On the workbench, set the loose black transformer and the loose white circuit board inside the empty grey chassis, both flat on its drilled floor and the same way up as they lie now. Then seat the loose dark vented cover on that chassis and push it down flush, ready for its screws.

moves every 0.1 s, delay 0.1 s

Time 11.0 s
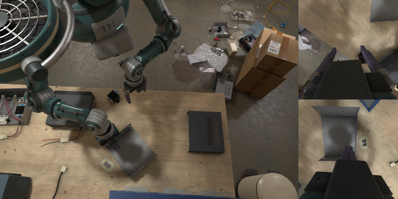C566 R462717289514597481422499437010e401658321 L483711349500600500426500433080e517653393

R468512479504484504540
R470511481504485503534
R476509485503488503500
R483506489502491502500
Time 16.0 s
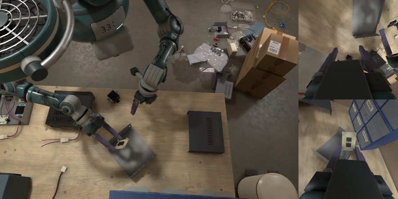C566 R468702292570553451468462413043e375657340 L489694325471595490433472432070e518643385

R515490512486491488500 L511474476493497518500
R514490512486491488500 L510475481493497518500
R514490512486492489500 L510477487493497518500
R513490514485492489500 L510479494493497518500
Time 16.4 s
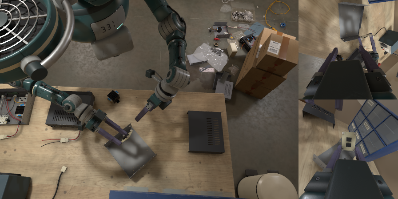C566 R474698297582530452471450419043e378662351 L493684316448583479446449433070e520639383

R513489514485492488500 L509482502493497518500
R513489513486492488500 L508485508494498517500
R514489513486492488500 L506488509495498514500
R513488513485492489500 L505491507497499510500
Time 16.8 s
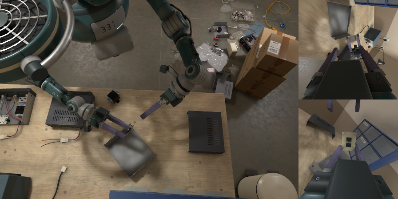C566 R479693302590507458471438427043e386667360 L497676317430566471463432437070e523642388

R512489514486492490500 L502496504498499505500
R510490512488492490500
R508493510491494492500 L500500500500500501500
R505495506493496495500
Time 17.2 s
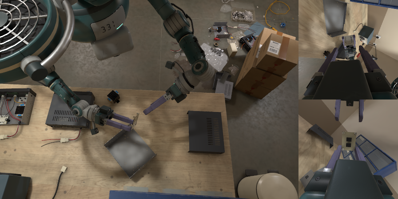C566 R484689308594487469469430436043e393670360 L497675318427560468468428438070e524643390

R503498503
R501499501499499499500
hold
hold
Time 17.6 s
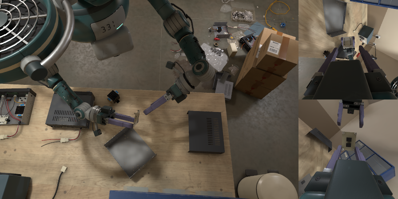C566 R485688309594482472468428438043e394670359 L498675318426560468468428438070e523642389

hold
L491507497
L482515493
L478518491
L480516492
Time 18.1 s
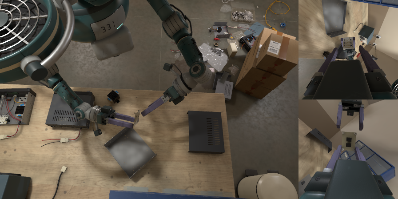C566 R485688309594483472468428438043e394670359 L494678317426560468468428438070e522644389

L484513493
L487511494
L492506496
hold
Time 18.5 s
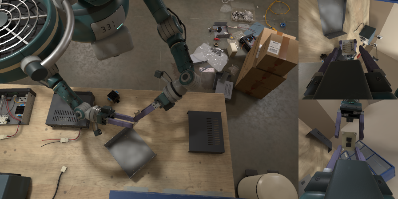C566 R485688309594483472468428438043e394670359 L487684314426559468468428438070e517646386

L500500500500500499500
L501500500500500499494
hold
L500500500500500500494
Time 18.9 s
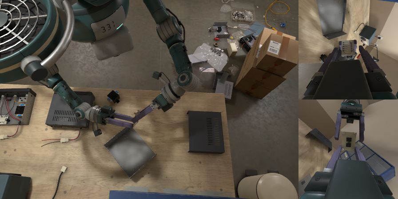C566 R485688309594483472468428438043e394670359 L486684313427560468468428438070e517646386

hold
L500500500500500500494
L500500500500500500494
hold
L500500500500500500494
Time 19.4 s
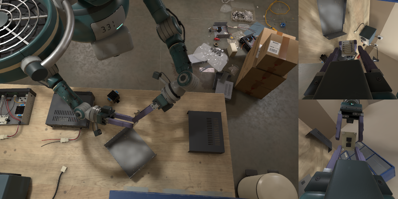C566 R485688309594483472468428438043e394670359 L487684313427560468468428438064e517646386

hold
L500500500500500500494
hold
L500500500500500500494
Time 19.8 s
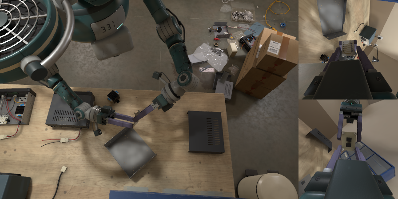C566 R485688309594483472468428438043e394670359 L487684313427560468468428438052e517646386

hold
L500500500500500500494
hold
L500500500500500500494
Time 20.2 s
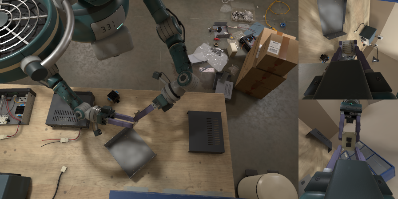C566 R485688309594482472468428438043e394670359 L487684313427560468468428438043e517646386

hold
L500500500500500500494
hold
hold
R500500500500500500520
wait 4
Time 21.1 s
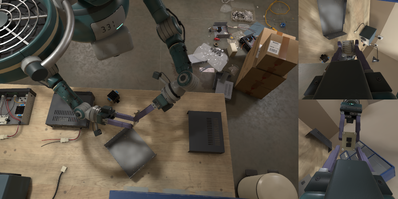C566 R485688309594482471468428438059e394670359 L487684313427560468468428438043e517646386

hold
R494502502
R482504505
R474503508499500500508
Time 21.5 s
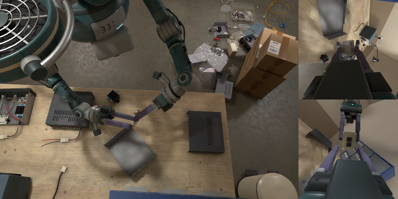C566 R483689309594482472468428438063e394670360 L487684313427560468468428438043e517646386

R474500510497499500500
R481495511492496499500
R488490510487494499500
R493486511484492499500 L500501499498501499500
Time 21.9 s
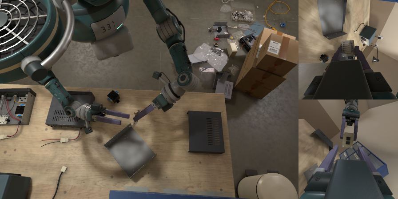C566 R474687314595479478470423444071e387667361 L487684313427560468468428438043e517646386

R495484511483491498500 L500504497496502496500
R495483511482491498500 L500507494493504492500
R496483511482492498500 L500509491490505489500
R496484512482492498500 L500510490488506487500
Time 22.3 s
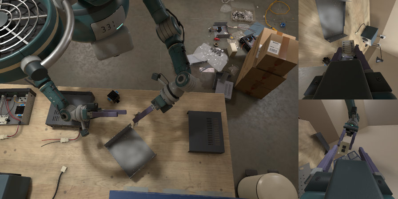C566 R472682318596475493474412459071e385667358 L486686312430563467460427445043e517646386

R495485513482491498500 L500511490487506487500
R494486512482491498500 L500511490487507487500
R494487512483491498500 L500511490488507487500
R495489512483492498500 L500511490488506486500
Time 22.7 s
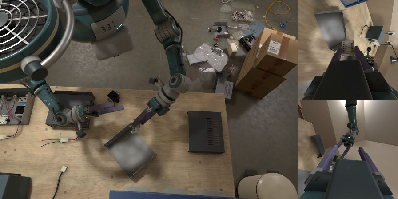C566 R469675323595473513475405482071e382665353 L486691307440570461440428464043e515647386

R495491512482492499500 L500511490488506486500
R495492512482491499500 L500511490487507486500
R495494511483491498500 L500510490487507487500e500503502
R494496511483491498500 L500511490488507487500
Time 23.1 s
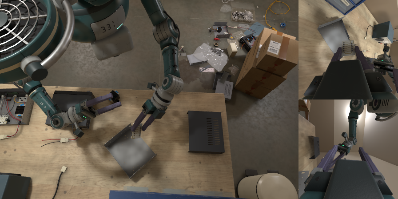C566 R467672328592476531474403503071e380663349 L486695303450573453425437483043e514649387

R494498511482491498500 L501510490488506487500
R495497510482492498500 L500510489488506487500
R495499510482492498500 L500510489487506486500
R494500511483492499500 L500510490487507486500
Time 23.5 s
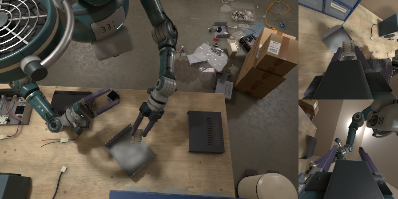C566 R465671332588483545471407521071e380662345 L487699299457573446414448498043e513650387

R494500511483491499500 L500509490488507486500
R494501511483491499500 L500509489488506487500
R494503510482491498500 L500509489488506487500
R494504510482491498500 L500510490487507487500
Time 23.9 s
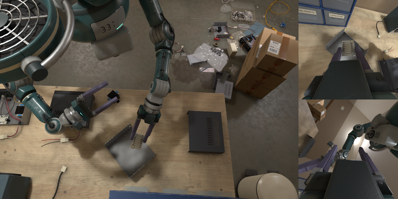C566 R463671336581494558466415539071e378660341 L486703295466570437407467514043e511652387

R494504509482492498500 L500509490487507486500
R494505509482492498500 L499509490488506487500
R494506509483492499500 L499508490489506488500
R495506509483491499500 L500507492491505489500
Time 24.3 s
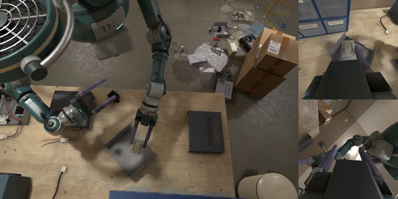C566 R461673340574508567458428555071e377658339 L486707291472564429404488527043e508654388

R494507509482491499500 L501505494493503492500
R494509508482491498500 L501503497496502495500
R493511509482491498500
R494512509483492498500 L500500499
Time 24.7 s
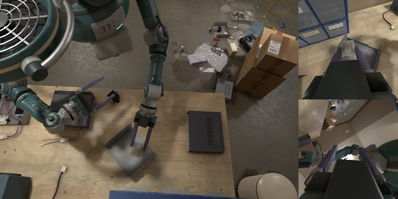C566 R458677344565526572448446566071e376655336 L486708289475561425405500532043e505654387

R493513509483492499500
R493514508483492499500
R493516508482491499500
R493518508482491499500
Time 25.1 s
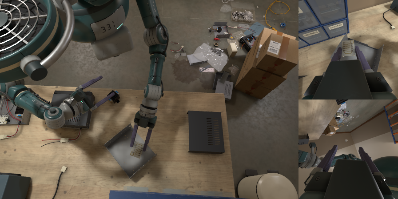C566 R456682347558540571441462571071e375654335 L486708289474561425405500532043e505654386

R494518508482492498500e497499504
R494518507483492498500e497500505
R494518507483492499500
R494518506483492499500
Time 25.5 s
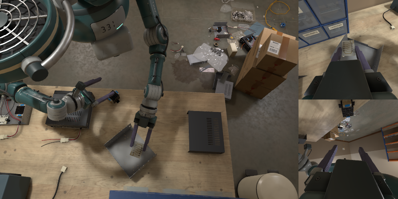C566 R453690351550558564430483570071e373653337 L486708289474561425405500532043e505654386

R494518506483492499500
R495515505485493499500
R497511504489494499500
R498507502494497499500
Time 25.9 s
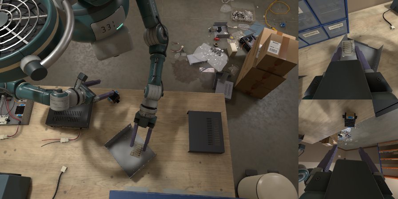C566 R451696352546569556424497565071e371653338 L486708289474561425405500532043e505654386

R499503501497499500500
hold
hold
hold
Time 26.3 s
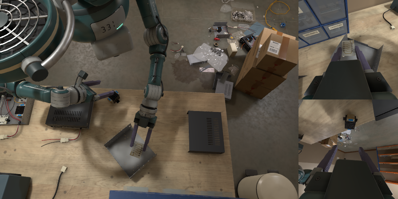C566 R451697353545571554423500564071e371652338 L486708289474561425405500532043e505654386

R500502500 L500502500
R500508500e501509501 L500509500e501509501
R500517500e501519501 L500517500e501518501
R500525500e501525501 L500525500e500524500
R500528500e501525501 L500528500e498523499
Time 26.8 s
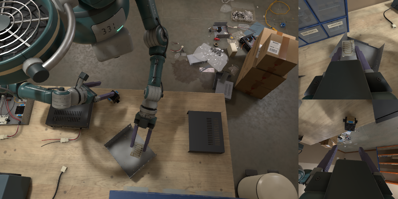C566 R450702353545571554423500564071e371659339 L486713289475561425405500532043e505660386

R500527500e501524501 L500527500e498522499
R500524500e500522500 L500524500e499522500
R500519500e500521499 L500519500e502523501
R500511500e499516498 L500511500e504518502
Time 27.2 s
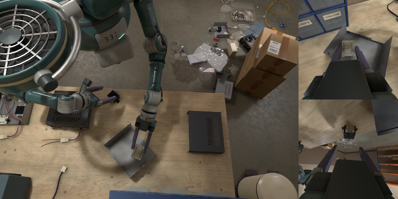C566 R451713353545571554423500564071e371668339 L486724289474561425405500532043e505669386

hold
hold
hold
hold
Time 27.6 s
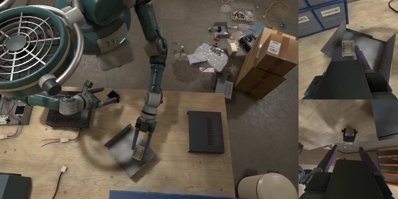C566 R451714353545571554423500564071e371670338 L486725289474561425405500532043e505672387

L500502500
L500507500
L500512500
L499514501
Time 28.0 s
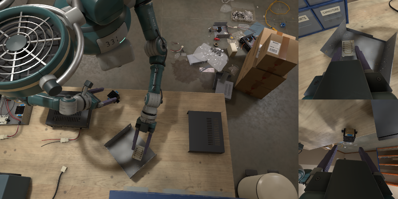C566 R451714353545571554423500564071e371670339 L486727289474561425405500532043e504671386

L500512501500500500513
L500507500
hold
L500501500
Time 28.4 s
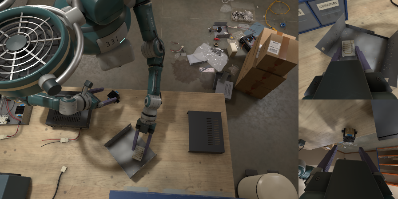C566 R451714353545571554423500564071e371670339 L486731289474560425405500532052e502671384

hold
hold
R502510503 L499487500
R505520506 L500473499500500500472
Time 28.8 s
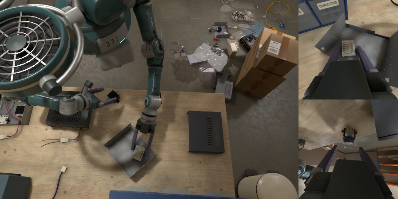C566 R451716353545571554423500564071e371670339 L486730289474561425405500532056e503671385

R507526508 L506463499500498500500
R507527507 L510463499500496501500
R505524506500501500500 L513472498500490501500
R505518505 L516483498500485501500
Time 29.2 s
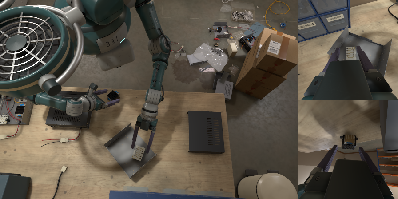C566 R453725356545571555423500564071e374674341 L488717289477561424404500529049e509671388

R504515505 L519491497501481501500
R504512504500500500460 L522494496501480501500
R502508502500500500460 L523496498501480500500
R500503501500500500460 L523497500500481500500
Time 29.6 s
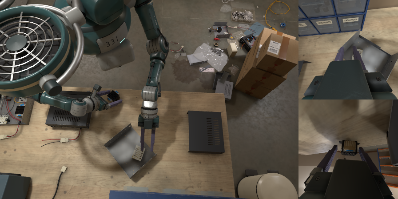C566 R455731358546570555423500564070e377677344 L498713287499562421400498500028e506674390

L524497503500481500500
R500500500500500500460 L524498505501480500500
R500500500500500500460 L522499508501480500500
R500500500499500500460 L520499509501480501500
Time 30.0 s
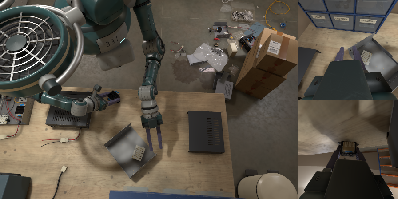C566 R455731358546570555423500564044e377677344 L507712289520562424404498473028e501676390

R500500500499500500490 L520500511501480501500
R500500500500500500490 L520501512501480500500
R500500500500500500490 L519502515501481500500
L519502516501481500500
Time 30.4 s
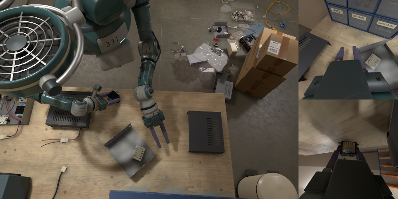C566 R455731358545571554423500564044e377677344 L515712294539564433415498448028e497677390

L518502518501480500500
L518503519501480500500
L517503520501481501500e496499498
L516503521501481501500e497498497
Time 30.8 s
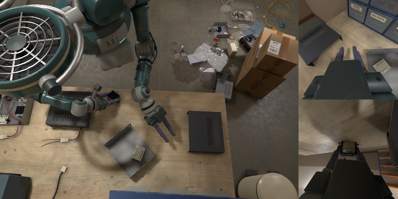C566 R455731358545571554423500564044e377677344 L522713302555565447432498427028e494677389

L517504524501480500500
L517505527501480500500
L516506530501481500500
L516506533501481501500
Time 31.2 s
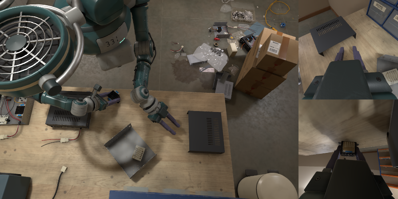C566 R455731358545571554423500564044e377677344 L528715311566565462452498413028e492677389

L515507535501480501500
L514508536501480501500
L513507535501481500500
L511507533502482500500
